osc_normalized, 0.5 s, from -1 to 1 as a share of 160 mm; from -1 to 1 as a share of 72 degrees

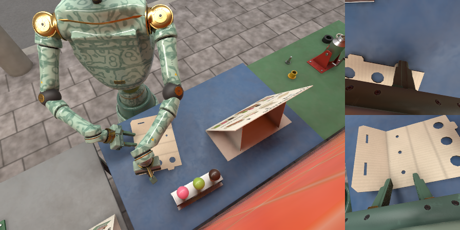R 432 69 36, -15 69 -71, 98 21 0, 46. L 600 157 20, 10 2 -99, 19 -98 0, 0. Base. Camera 857 287 980, -51 -2 -86, 3 100 -3

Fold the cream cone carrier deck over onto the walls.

[-0.008, 0.063, -0.059, 0.000, 0.000, 0.000, 0.16, 0.002, 0.000, 0.050, 0.014, -0.044, 0.000, 0.64, 0.000, 0.000, 0.000]
